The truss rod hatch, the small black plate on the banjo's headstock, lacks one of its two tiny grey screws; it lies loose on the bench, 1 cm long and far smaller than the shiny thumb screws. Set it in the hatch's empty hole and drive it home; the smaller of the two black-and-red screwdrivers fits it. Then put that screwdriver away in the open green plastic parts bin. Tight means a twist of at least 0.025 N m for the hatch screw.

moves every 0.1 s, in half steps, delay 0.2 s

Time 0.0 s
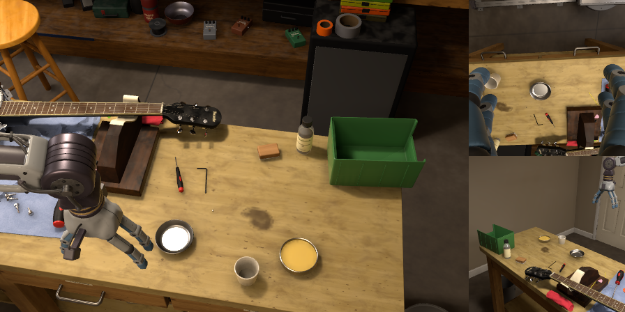C552 R435714364501600500402501519126t518426647i518574647m482574647r482426647e342635353

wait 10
B500497500
B500491500
B501482500
B501472499
B500463499
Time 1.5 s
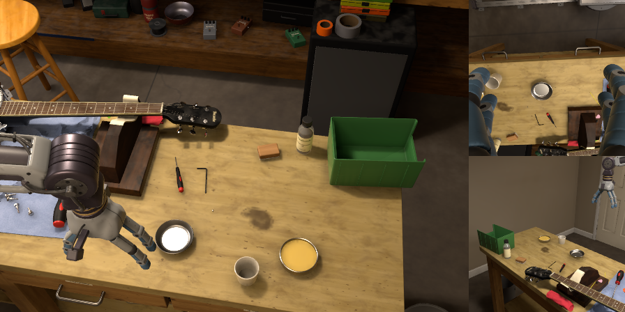C552 R438714364501600500402501519126t518426647i518574647m482574647r482426647e344635352

B501455499
B502448500
B502442499
B502437499
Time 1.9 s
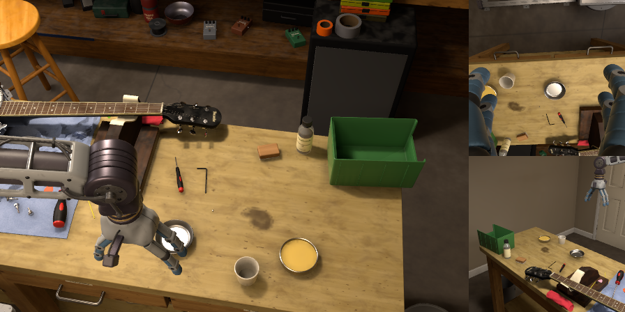C552 R454714361501600500402501519126t518426647i518574647m482574647r482426647e359635350

B502434499
B502431499
B502430499
B502430499
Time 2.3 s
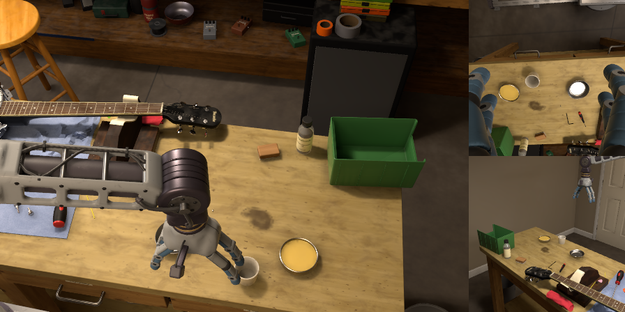C552 R482714356501600500402501520126t518426647i518574647m482574647r482426647e385635345

B502432499
B502434499
B502437499
B502442499
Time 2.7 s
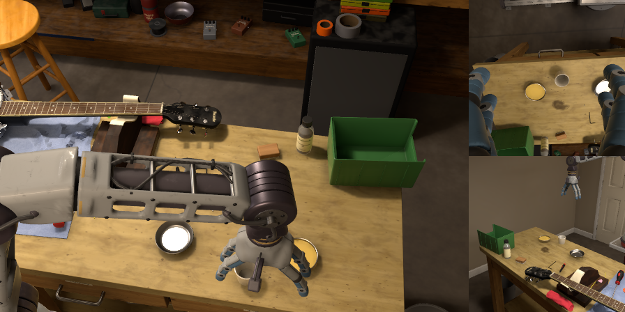C552 R511714350501600500402501520126t518426647i518574647m482574647r482426647e415635340

B502449499
B501456499
B501464499
B502472500
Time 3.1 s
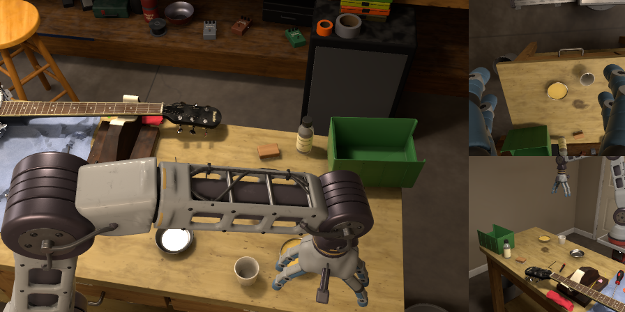C552 R535714346501600500402501520126t518426647i518574647m482574647r482426647e440635336

B501481500
B500490500
hold
hold
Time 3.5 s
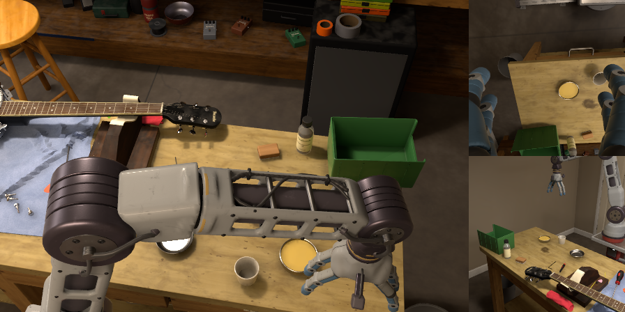C552 R546714343501600500402501520126t518426647i518574647m482574647r482426647e452635333

hold
hold
R497502503
R487510518t500504500i500496500m500496500r500504500
R472522539499500502500t500507500i500493500m500493500r500507500
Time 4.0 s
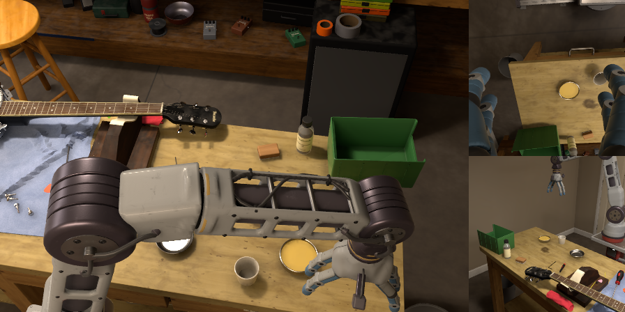C552 R546714344501600500402501520126t518426647i518574647m482574647r482426647e453635333

R455534562499498504500t500510500i500491500m500491500r500509500
R443542581499498504500t500510500i500490500m500490500r500510500
R435546591499498504500t500508500i500490500m500490500r500510500
R435546591499496504500t500506500i500490500m500490500r500510500
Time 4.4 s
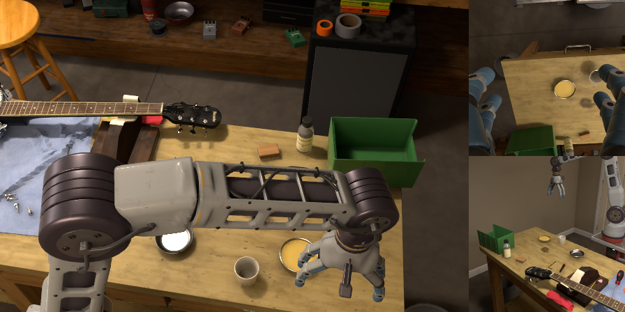C552 R540718351499600499402500520117t518434647i518566647m482566647r482434647e450634335

R435544591499494504500t500505500i500489500m500489500r500511500
R435544591499494504500t500506500i500489500m500489500r500511500
R435546591499494502500t500507500i500489498m500489498r500511498
R435546591499494502500t500508499i500489493m500489493r500511493
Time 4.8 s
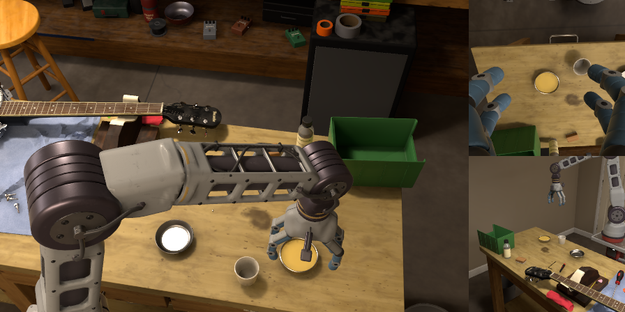C552 R526728371497600497401498517094t518444647i518553647m482553647r482447647e445633339

R435546591499492502500t500508500i500489489m500489489r500511489
R435546591499492502500t500508496i500490486m500490486r500510486
R436546589500492500500t500509492i500491490m500491490r500509490
R436550589500492500500t500509490i500491495m500491495r500509495
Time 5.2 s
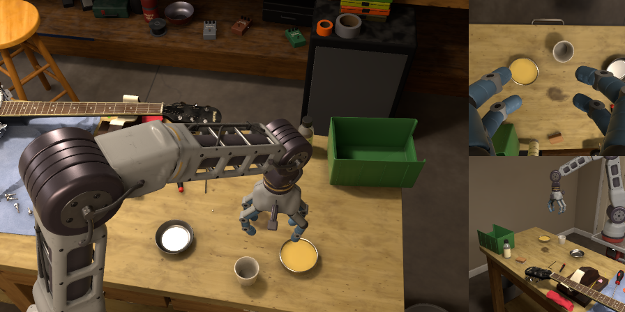C552 R512738390496600495401497512069t518453647i518538640m482538640r482462640e444634345

R436550589501494498500t500509488i500490499m500490499r500510499
R436552589501494498500t500509492i500489500m500489500r500511500
R437554587501494498500t500508495i500493500m500493500r500507500
R439558586503496499500t500507499i500495500m500495500r500505500
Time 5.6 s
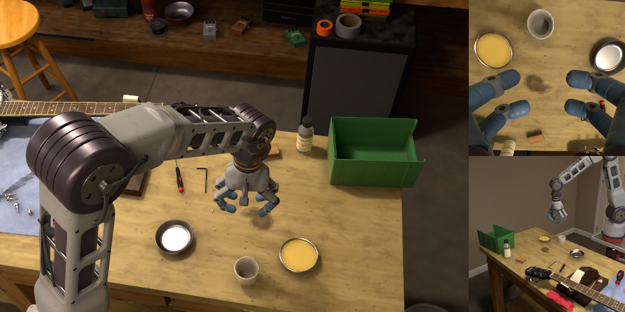C552 R498749410497600494400498507044t518466635i518526631m482526631r482474631e445636354

R441562582503496499500t500506500i500496500m500496500r500504500
R445566577503496497500t500505500
R461562558t500506500
R476550534t500506500
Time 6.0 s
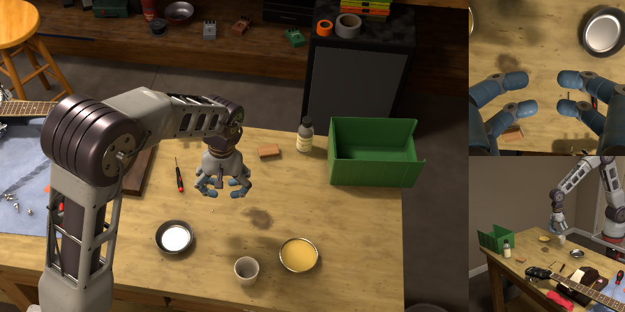C552 R484761428499600494400499503027t518475631i518518631m482518631r482482631e446640368

R491530514t500505500
Rt500501498i500496498m500496498r500504498
Rt500501500i500500499m500500499r500500499
R502498501502500501500t500501500i500501500m500501500r500499500
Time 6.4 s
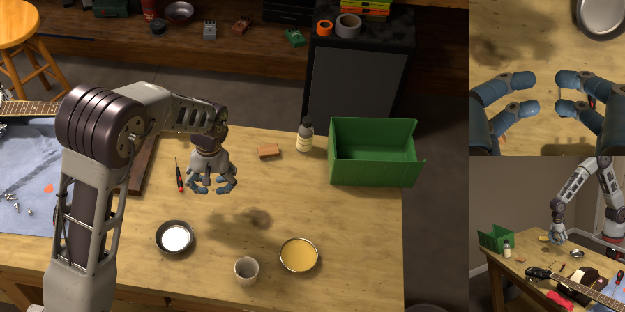C552 R478772437500600495400500502018t518482631i518516631m482516631r482484631e447645378

hold
R500500500
R500506500
R500528494
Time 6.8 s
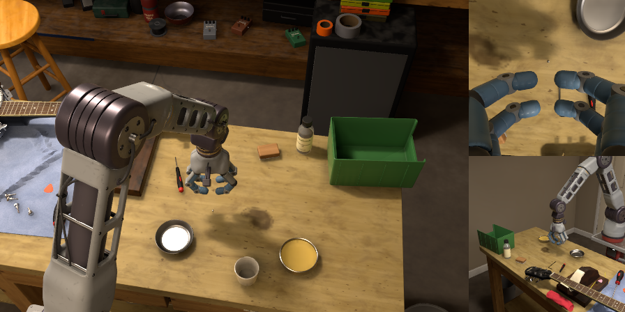C552 R478772437500600496400500502016t518484630i518516630m482516630r482484630e447645377

R499552487
R498574482
R497584480
R498570482
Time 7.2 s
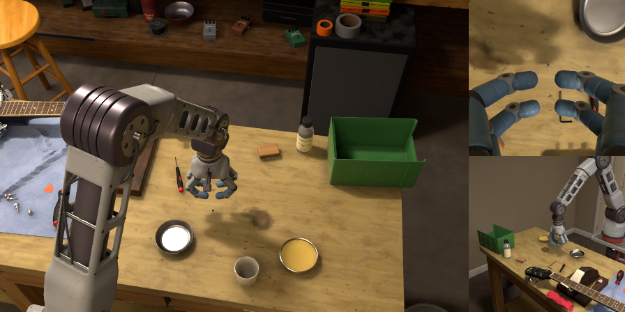C552 R478778435500600496400500502017t518484630i518516630m482516630r482484630e448646380

R499546487
R500524494
hold
hold
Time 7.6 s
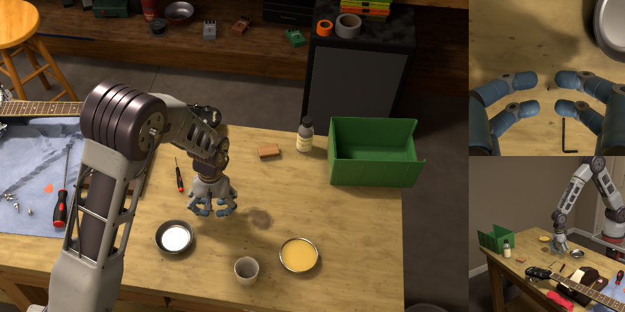C552 R478792432500600496400500502017t518484630i518516630m482516630r482484630e453652386

hold
hold
R497514490
R496526483
R498526489
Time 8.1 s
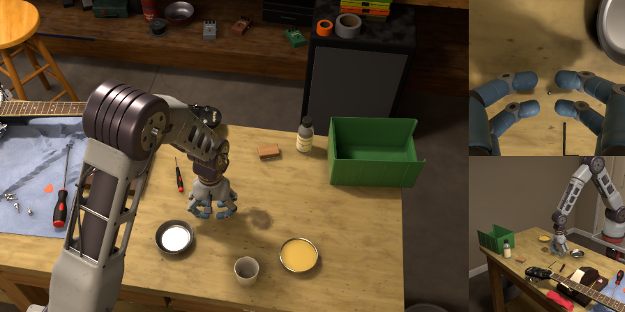C552 R478793432500600496400500502017t518484630i518516630m482516630r482484630e453652387

R500518496
R501510498
hold
R500500500
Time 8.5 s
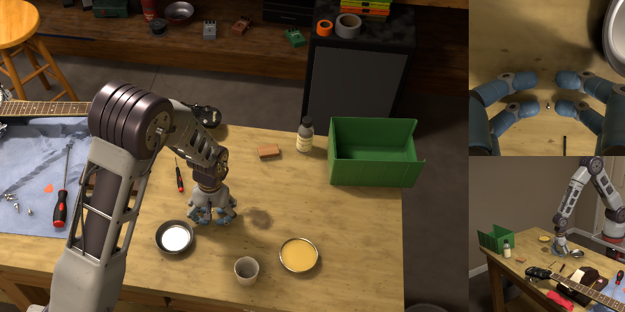C552 R477798429500600496400500502017t518484630i518516630m482516630r482484630e455654389

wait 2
R500502500
hold
R500502500
hold
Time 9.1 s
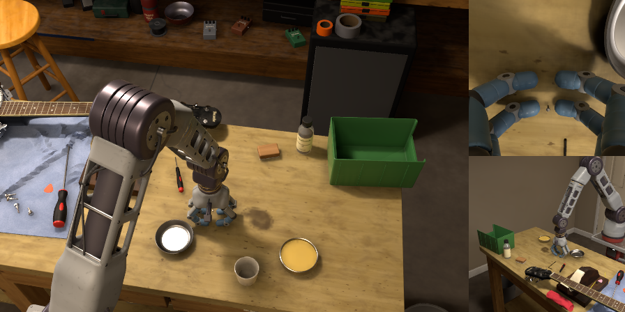C552 R477799429500600496400500502017t518484630i518516630m482516630r482484630e455654389

hold
R500502500
R500504500
Rr500500501
Rm500500501
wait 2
R499494502
R499486504
R499488504
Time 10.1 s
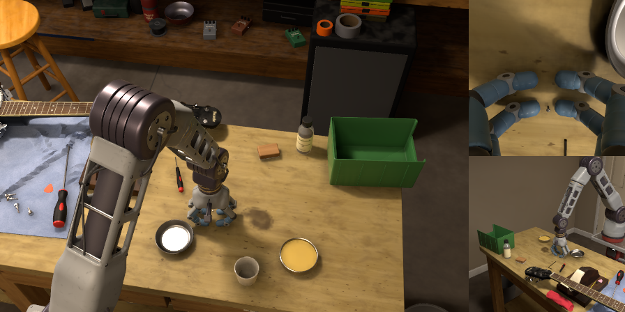C552 R477799429500600496400500502016t518484630i518516630m482516630r482484630e455655389

hold
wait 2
Rt500503500i500497500m500496499r500504499
Rt500505500i500495500m500495499r500506499
Rm500495500r500505500
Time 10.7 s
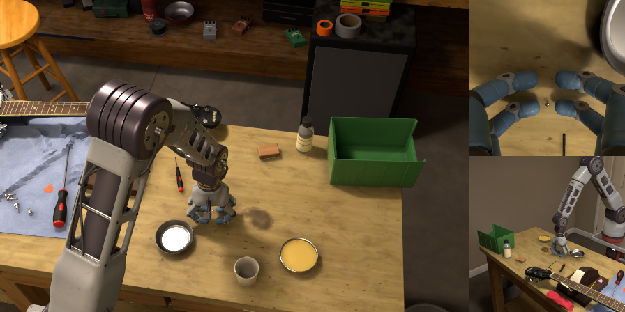C552 R477797430500600496400500502016t518484630i518516630m482516631r482484631e454654388

Rt500504500i500495500m500495500r500505500
Rt500503500i500495500m500495500r500505500
Rt500503500i500495500m500495500r500505500
Rt500504500i500495500m500495500r500505500
